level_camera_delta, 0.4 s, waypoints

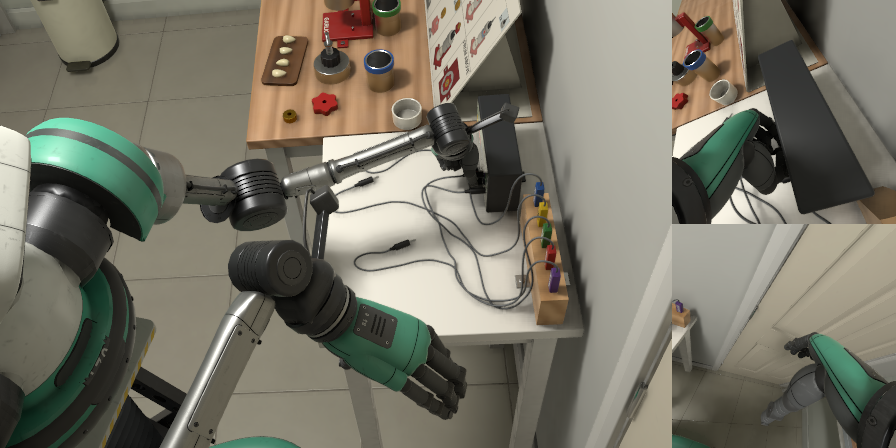R -20 768 368, 1 100 0, 96 0 -27, 96, tips 15 -12 123, 21 106 124, 4 106 125, -13 107 122, -28 104 102. L 128 1136 924, 27 94 -22, 10 -25 -96, 0, tips 12 -36 105, 19 -55 108, 7 -45 63, -10 -43 56, -22 -41 51. Base. Camera 2025, -9 80 59, 99 12 0

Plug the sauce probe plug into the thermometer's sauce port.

R506502500500500501500 L504500499500501499501t509482489i504519486m500500500r500500500l500500500 B501500499
